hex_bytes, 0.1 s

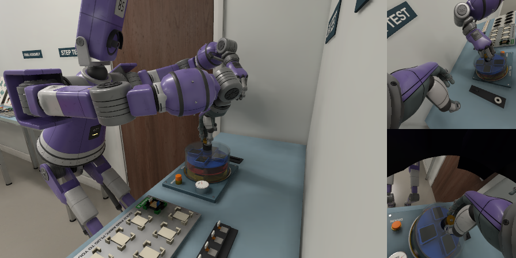R 42 258 656, 0 100 0, -29 0 96, 24, tips 15 28 124, 24 66 125, 6 68 125, -10 41 65. L 170 140 858, 0 100 0, -36 0 93, 48, tips 15 -15 124, 24 -78 125, 6 -78 125, -10 -40 66. Base. Camera 1193, -1 31 95, 100 2 0

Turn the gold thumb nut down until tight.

8058028007F780C8EBEDF8078337E97FB7EE7F87FA7E97F880080080080080080080080080080A800800800800800800800800800800800800800800800
